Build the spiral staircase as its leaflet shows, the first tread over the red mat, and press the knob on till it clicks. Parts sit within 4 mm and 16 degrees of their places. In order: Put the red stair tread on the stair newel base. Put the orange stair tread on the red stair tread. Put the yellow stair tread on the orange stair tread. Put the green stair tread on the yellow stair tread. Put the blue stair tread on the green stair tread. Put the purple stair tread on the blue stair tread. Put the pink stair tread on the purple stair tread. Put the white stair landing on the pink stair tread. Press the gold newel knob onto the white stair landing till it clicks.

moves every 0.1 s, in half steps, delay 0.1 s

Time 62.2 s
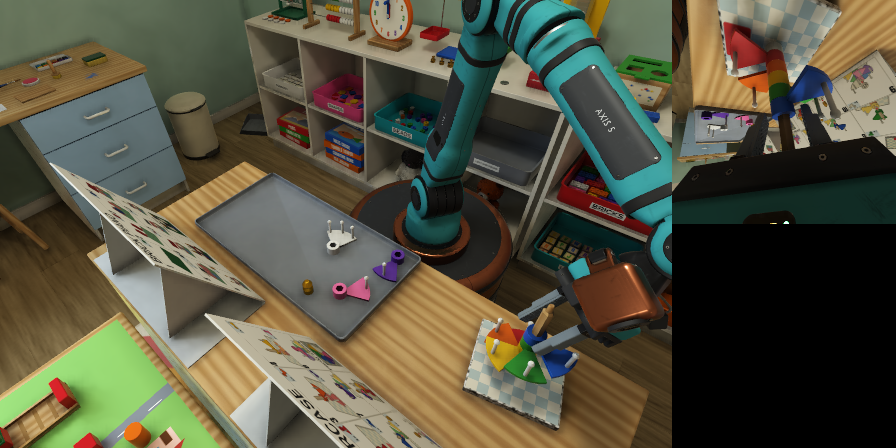C545 R564643327435576498503500400046

R541464525500498500500
R544474566500494500500
R526502605500494498500
R483532627500500498500
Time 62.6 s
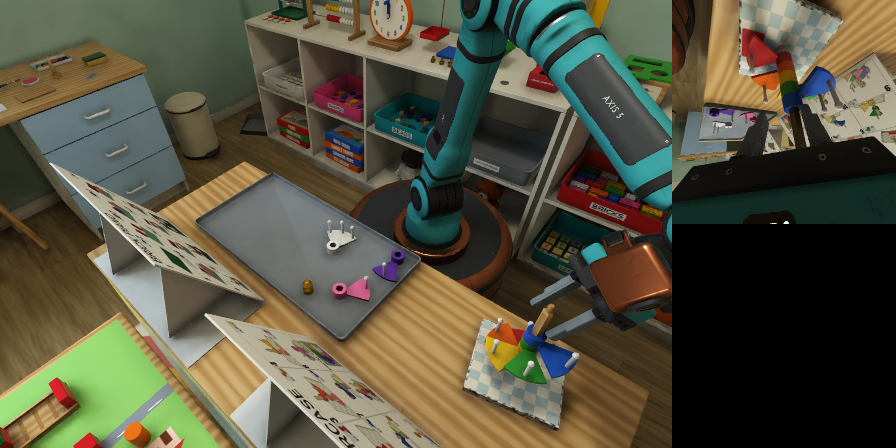C545 R571639335435576496506500400048

R437552633500510498500
R397560623502518498500
R378554613502522498500
R372546612501522498500
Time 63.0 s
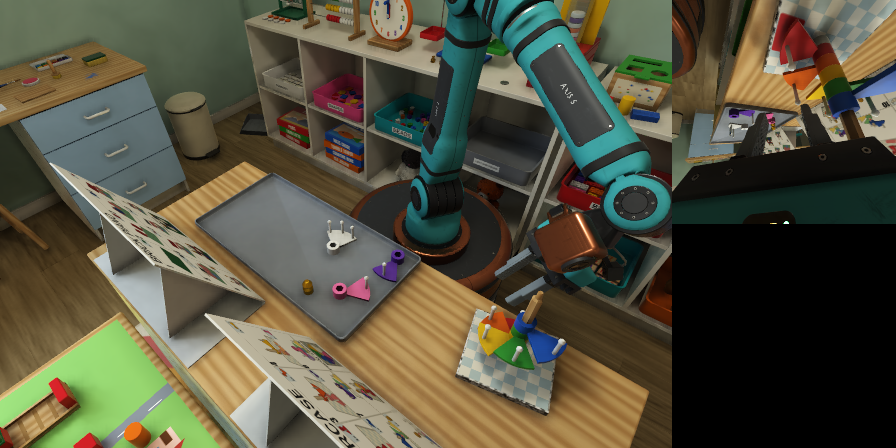C545 R555649358436577501497500400046

R374540617501520498500
R386532626499514498500
R402526633
R424520629500502500500
